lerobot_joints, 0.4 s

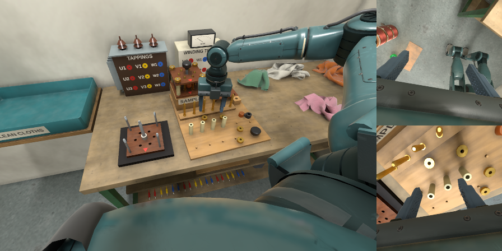R joints 109 62 -122 101 96 -73 68, 452 -346 110, 0 1 -100, -54 -84 -1, 70. L joints 0 115 17 117 120 -93 32, 332 365 313, 0 0 -100, 0 -100 0, 110. Torso joints 387. Base. Head -30 48. Camera 98 -39 513, 58 -34 -74, -50 -87 0
{"right_j1.pos": 108.6, "right_j2.pos": 62.4, "right_j3.pos": -122.2, "right_j4.pos": 100.7, "right_j5.pos": 96.0, "right_j6.pos": -72.9, "right_j7.pos": 67.6, "right_grip.pos": 63, "left_j1.pos": 0.3, "left_j2.pos": 114.5, "left_j3.pos": 17.0, "left_j4.pos": 117.4, "left_j5.pos": 119.6, "left_j6.pos": -92.8, "left_j7.pos": 31.9, "left_grip.pos": 100, "t1.pos": 386.7, "forward.pos": 0.0, "left.pos": 0.0, "turn_left.pos": 0.0, "pan.pos": -29.9, "tilt.pos": 47.6}

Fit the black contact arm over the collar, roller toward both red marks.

{"right_j1.pos": 105.5, "right_j2.pos": 73.2, "right_j3.pos": -122.6, "right_j4.pos": 94.2, "right_j5.pos": 93.3, "right_j6.pos": -72.3, "right_j7.pos": 58.8, "right_grip.pos": 63, "left_j1.pos": 0.3, "left_j2.pos": 114.6, "left_j3.pos": 17.1, "left_j4.pos": 117.4, "left_j5.pos": 119.6, "left_j6.pos": -92.8, "left_j7.pos": 31.9, "left_grip.pos": 100, "t1.pos": 386.7, "forward.pos": -0.1, "left.pos": -0.1, "turn_left.pos": 0.0, "pan.pos": -29.9, "tilt.pos": 47.6}
